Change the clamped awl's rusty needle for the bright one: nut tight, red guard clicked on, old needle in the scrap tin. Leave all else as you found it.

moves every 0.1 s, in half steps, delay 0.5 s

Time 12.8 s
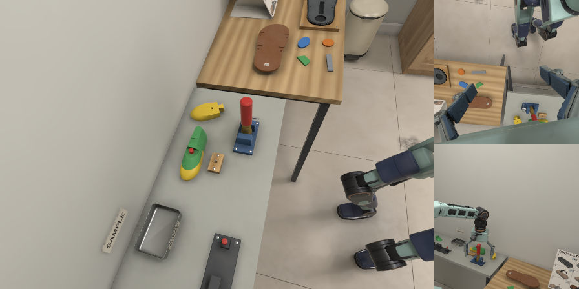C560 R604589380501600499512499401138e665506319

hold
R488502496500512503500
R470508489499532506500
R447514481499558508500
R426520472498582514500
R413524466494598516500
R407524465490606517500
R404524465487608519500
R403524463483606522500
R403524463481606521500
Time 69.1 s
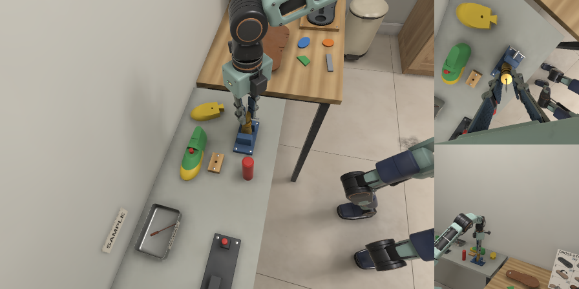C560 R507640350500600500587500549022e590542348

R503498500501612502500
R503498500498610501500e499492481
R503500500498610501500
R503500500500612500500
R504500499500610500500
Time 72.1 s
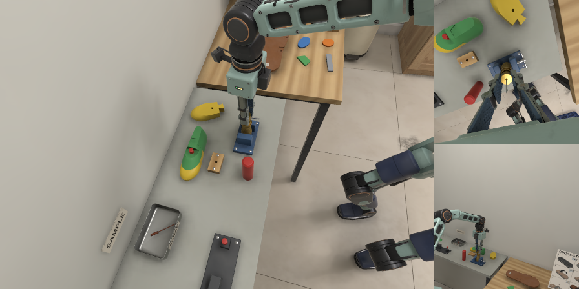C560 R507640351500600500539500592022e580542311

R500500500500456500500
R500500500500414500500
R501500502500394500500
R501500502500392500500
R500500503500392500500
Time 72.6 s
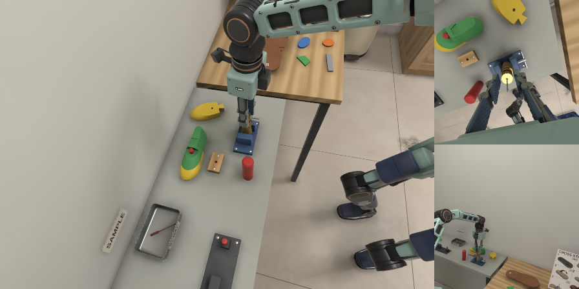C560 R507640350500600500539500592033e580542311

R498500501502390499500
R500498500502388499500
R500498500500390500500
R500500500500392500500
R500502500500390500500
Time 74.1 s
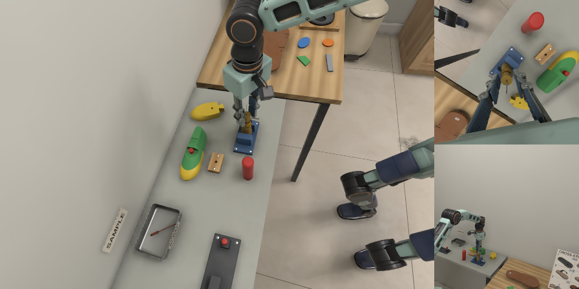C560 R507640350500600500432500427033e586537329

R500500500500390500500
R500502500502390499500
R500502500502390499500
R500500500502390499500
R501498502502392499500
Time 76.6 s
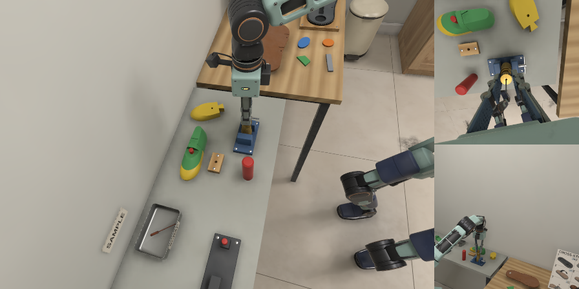C560 R507640350500600500512500599023e591546355

R501500502500586500500
R501500502500606500500
R501500502498612501500
R501500502498612501500
R501500502500612500500
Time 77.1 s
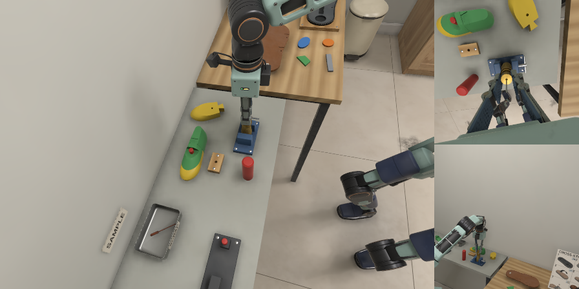C560 R507640350500600500518500598023e591545355

R501500502500612500500
R501500502500612500500
R501500502500610500500
R501500502500612500500
R501500502500612500500
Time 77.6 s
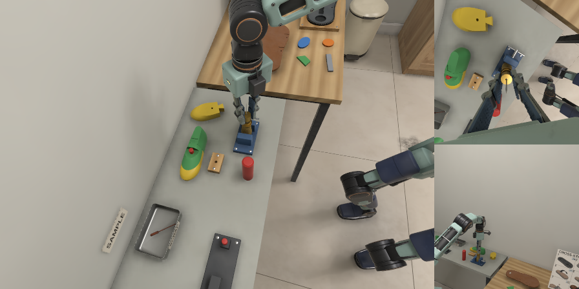C560 R507640350500600500591500541023e590542349

R503500500501610502500
R503500500500610500500
R503500500498612501500
R503500500500610500500e498494480
R502500499500610500500
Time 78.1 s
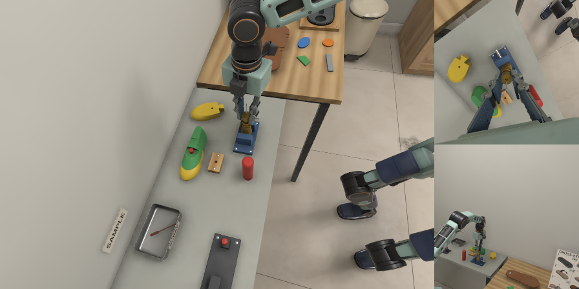C560 R507640350500600500581500442023e588540341

R502500499500610500500
R502500499498610501500
R502500499498610501500
R502500499497610500500
R502500499497608500500
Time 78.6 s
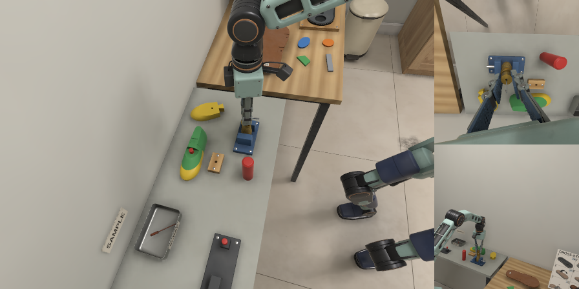C560 R506640351500600500493500400023e587538335

R503500498498608501500
R502500496500610500500
R502500496500608500500
R502500496498608501500
R500500497498610501500
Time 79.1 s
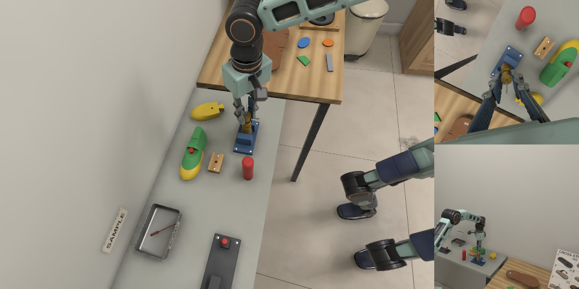C560 R507640351500600500411500455023e585538328

R502502496498610501500
R502502496500608500500
R502502496500610500500
R500502497500610500500
R500502497500612500500
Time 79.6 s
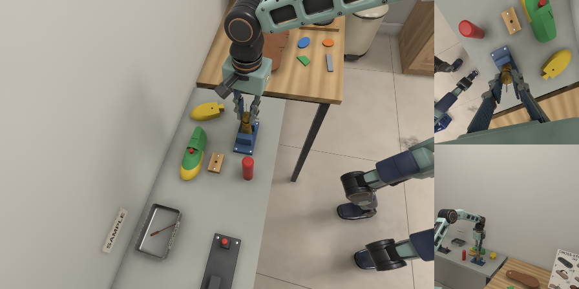C560 R507640351500600500415500553023e583539321

R500502497500604500500
R500502497498566501500
hold
hold
R500502497499500498500
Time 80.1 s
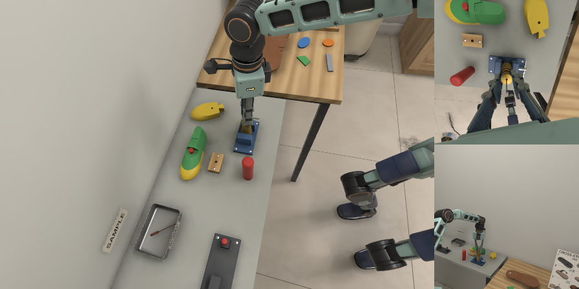C560 R507640351500600500500500600023e581541314

hold
hold
R500502497500498500510
hold
hold
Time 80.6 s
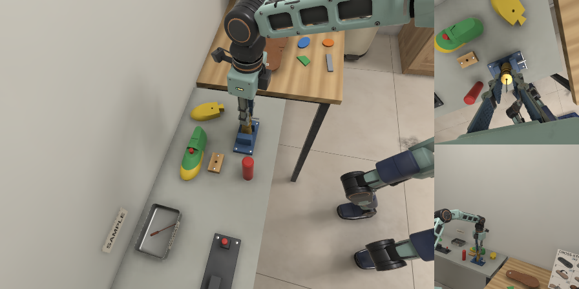C560 R507640351500600501539500592023e580542310

hold
R501500502500492500500
R500500500500456500500
R500498500500414500500
R500498503500392500500
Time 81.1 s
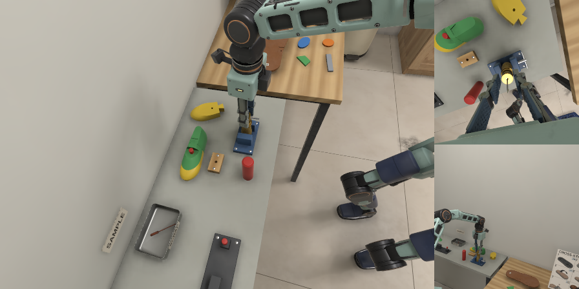C560 R507640350500600501539499592033e580542310

R500500503502392499500
R500500500502390499500
R499500498500388500500
R501498502500390500500
R501498502500390500500e509492533
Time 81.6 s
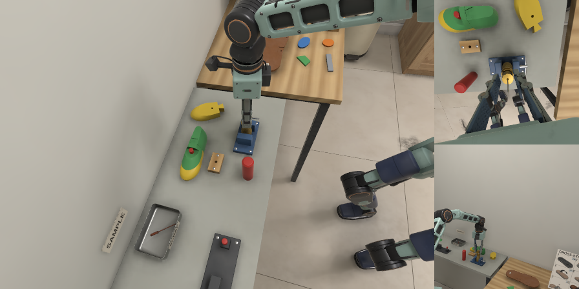C560 R507640350500600500497500600033e581541312

R500500500502390499500
R498500501502392499500
R499500498500390500500
R500500500500388500500
R501500502502392499500
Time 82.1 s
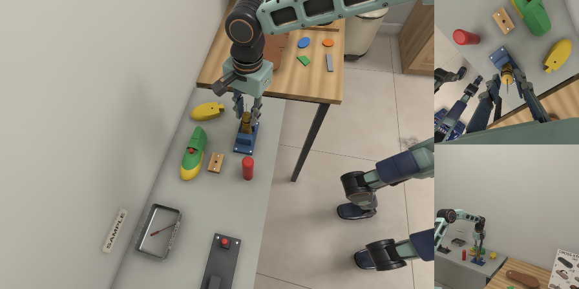C560 R507640351500600500413500549033e583539319

R500500500502392499500
R500500500502390499500
R500500500500390500500
R500500500500390500500
R501500502502392499500
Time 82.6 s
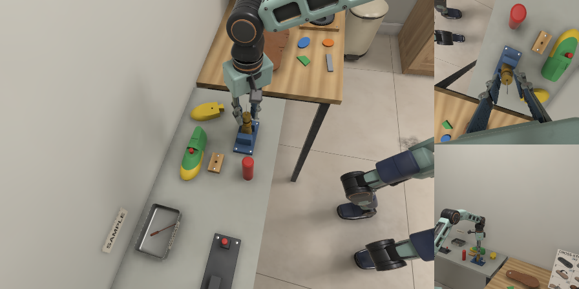C560 R507640351500600500413500451033e585537326

R500500500502392499500e506506533
R500500500502390499500
R501500502502390499500
R500502500502390499500
R500502500502390499500
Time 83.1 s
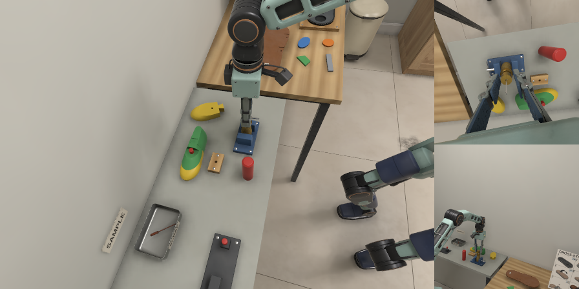C560 R507640351499600500496500400033e587537333

R500500500499392498500
R500500500499392498500
R498500501502392499500
R500500500503390500500
R500500500500390500500
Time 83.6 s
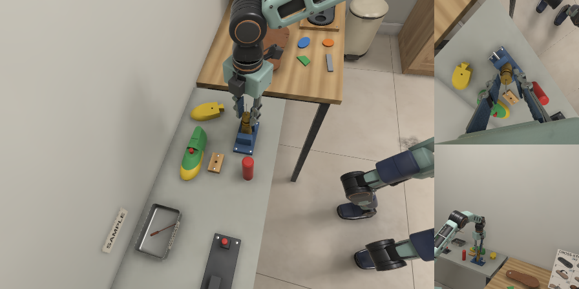C560 R507641351500600501584500446033e589539341

R501500502500392500500
R500502500502392499500
R500500500502390499500e504518529
R498500501500398500500
R501500502500436500500
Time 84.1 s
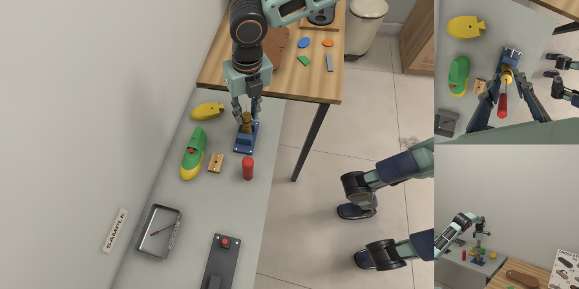C560 R507640350500600500590500544033e590541347

R502500499500478500500
hold
hold
R500500500500500500467
hold
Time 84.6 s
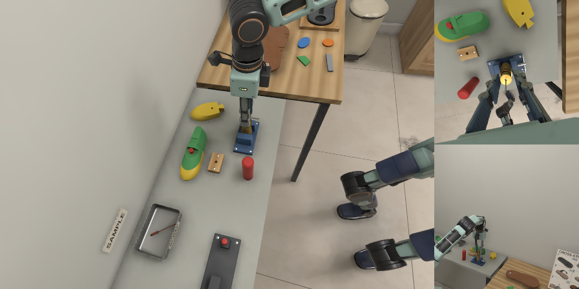C560 R507640351500600500516500599033e591545354

hold
hold
hold
hold
R498500501500508500500
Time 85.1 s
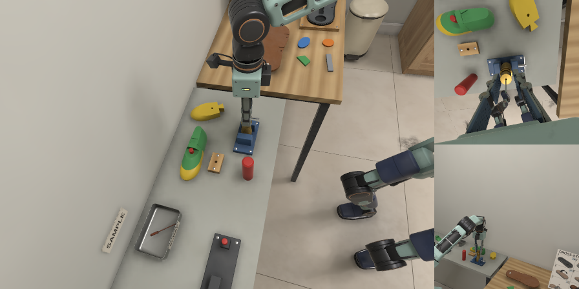C560 R507640351500600500512500599026e591545355

R498500501500546500500
R498500501500588500500
R498500501500608500500
R500500503498610501500
R500500503498612501500
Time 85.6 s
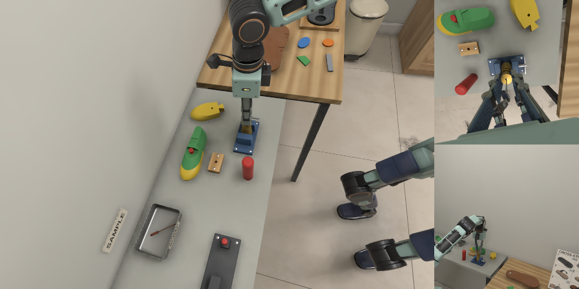C560 R507640350500600500512500599022e591545355

R500500503500612500500
R500500503500612500500
R501500502501612502500
R501500502501610502500
R501500502498610501500
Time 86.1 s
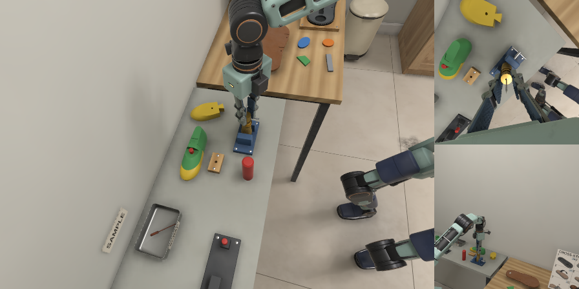C560 R507640350500600500582500558022e590543350

R502500503498610501500
R501500502500610500500
R503500500500610500500
R503500500500610500500
R503500500500612500500e497496478
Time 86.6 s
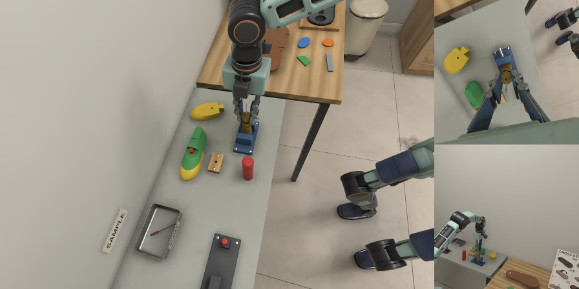C560 R506641350500600500591500459022e588540343

R504500499500610500500
R504500499499612498500
R503500498497610500500
R503500498498610501500
R503500498498610501500
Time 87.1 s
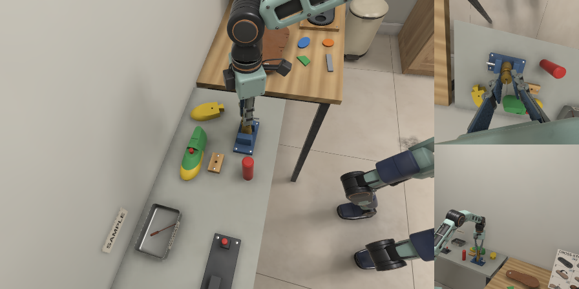C560 R506641351500600500512500401022e587538335

R503500498498612501500
R502500496498610501500
R502500496498608501500
R502500496498610501500
R502500496498612501500
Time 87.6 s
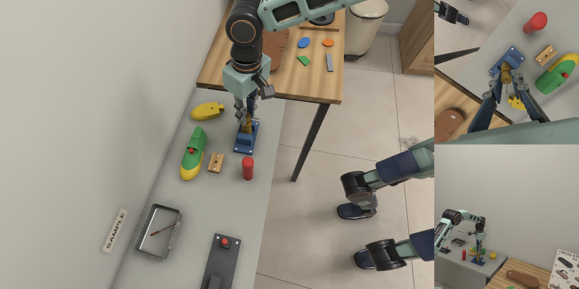C560 R506641351500600500421500439022e585538329

R501500494498612501500
R501500494498610501500
R499500496498610501500
R499500496498608501500
R499500496498604501500
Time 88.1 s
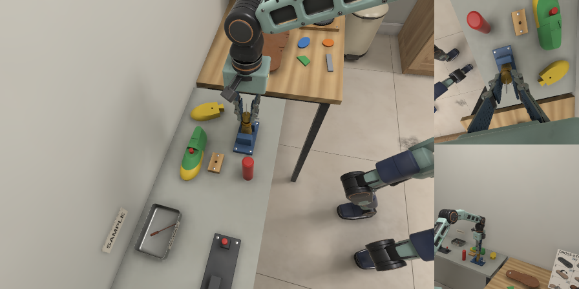C560 R507641351500600500407500536022e583539322

R500502497500568500500
R502502496500526500500
hold
hold
R500502497500542500500
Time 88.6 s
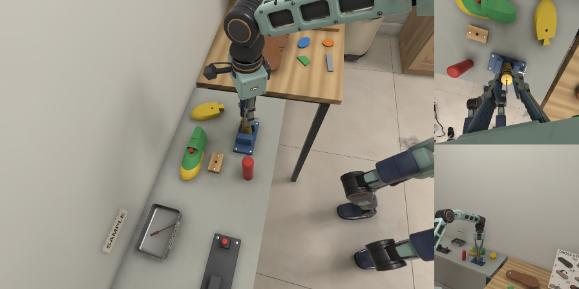C560 R506641351500600500481500598023e581540315

R502502496500578500500
R500500497499558498500
R500500497499524498500
hold
hold
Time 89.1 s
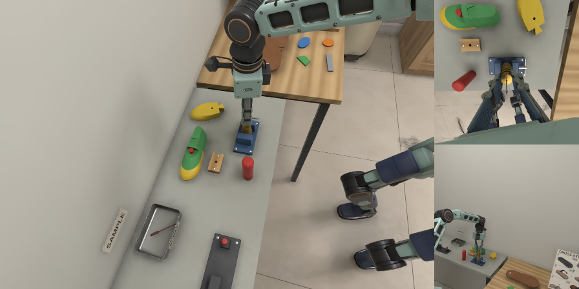C560 R507641351500600500505500600023e581541313

R500500497500502500516
hold
hold
hold
R500496500500500500506
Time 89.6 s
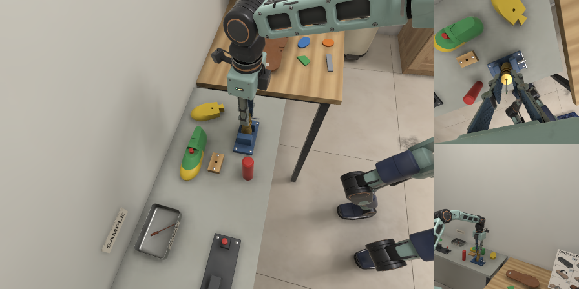C560 R507641351500600500538500592022e580542310

R500472500
R500442500
R500414500
R501404494500496503514
R499422464500482517500
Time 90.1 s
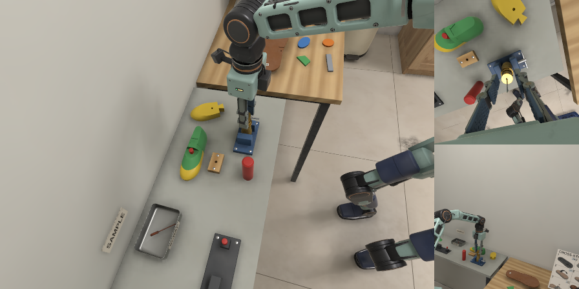C560 R507641351500600500539500592040e580542310

R498452428500466534500
R498482404502456545500
R496504397505454548500
R495532403508458546500
R496556415507462541500
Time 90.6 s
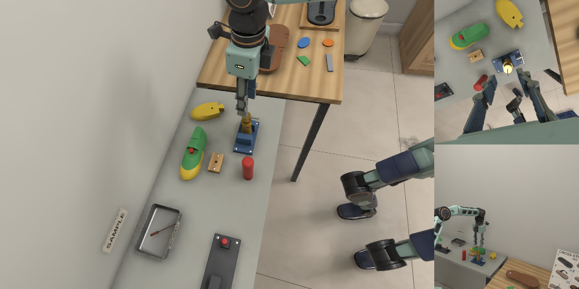C560 R506622349497600500536501593056e584537310

R499572447507476527500
R500578476503488515500
R499570488
R499546498
R500522500500500500500
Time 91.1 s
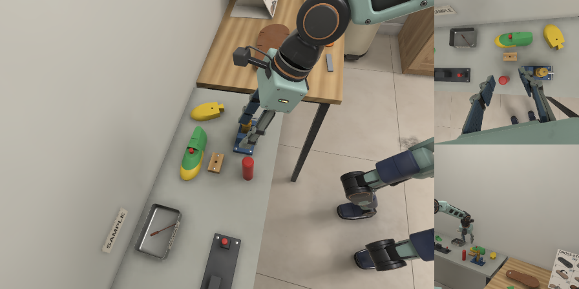C560 R505623324458591495496503600058e607518304

hold
hold
R500528503
R498556501
R498576501
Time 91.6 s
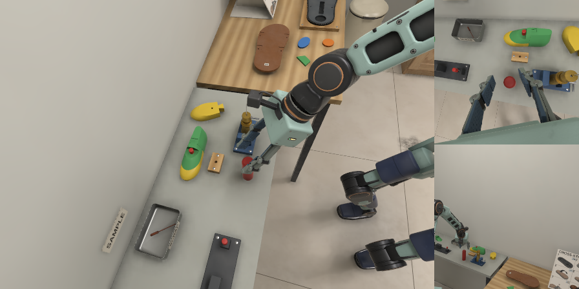C560 R505639318450586494487500599058e605519309

R500572503
R500562503
R500544500
R500522500
hold
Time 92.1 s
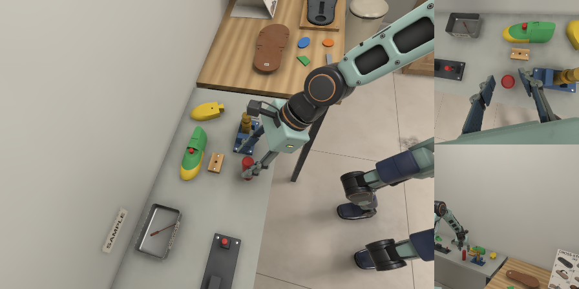C560 R505647319450586494488500599058e601521312

hold
R499500498500500500460
R500500500500500500460
R500500500500500500460
R500500500500500500460
